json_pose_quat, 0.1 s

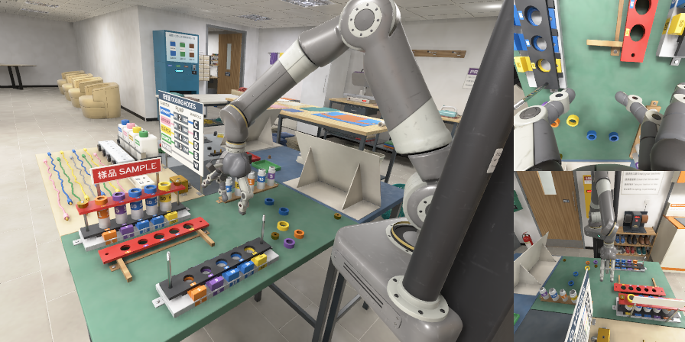R 478 323 924, 2 1 -100, 93 36 2, 72, tips 0 -56 176, 30 125 157, 0 39 178, -30 125 157. Base. Camera -275 549 1347, 86 -35 -37, -35 -94 8
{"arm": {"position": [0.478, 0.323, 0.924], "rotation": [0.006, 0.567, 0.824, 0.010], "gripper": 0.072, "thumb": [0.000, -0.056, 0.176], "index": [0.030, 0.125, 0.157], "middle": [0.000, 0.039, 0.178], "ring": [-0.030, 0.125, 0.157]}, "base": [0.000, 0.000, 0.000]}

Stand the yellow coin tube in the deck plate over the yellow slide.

{"arm": {"position": [0.518, 0.306, 0.930], "rotation": [0.007, 0.567, 0.823, 0.010], "gripper": 0.060, "thumb": [0.000, -0.046, 0.176], "index": [0.030, 0.124, 0.157], "middle": [0.000, 0.036, 0.178], "ring": [-0.030, 0.124, 0.157]}, "base": [0.000, 0.000, -0.001]}
